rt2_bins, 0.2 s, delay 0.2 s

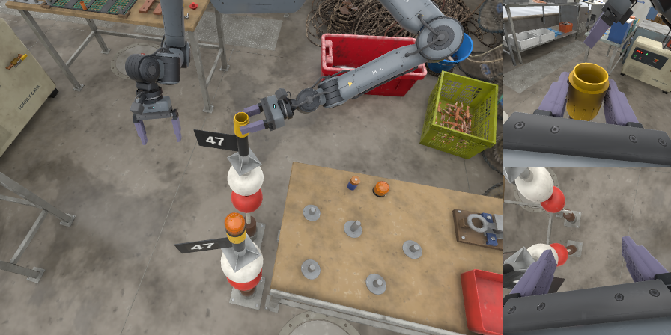R 410 -300 1110, 43 4 -90, 10 -100 0, 94. L 363 -52 1123, 22 -96 -20, -97 -23 0, 49. Base. Camera 932 -14 1808, -51 -1 -86, 0 100 -1

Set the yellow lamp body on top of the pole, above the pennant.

0 128 128 128 128 128 128 0 128 128 128 128 128 128 59 128 128 128
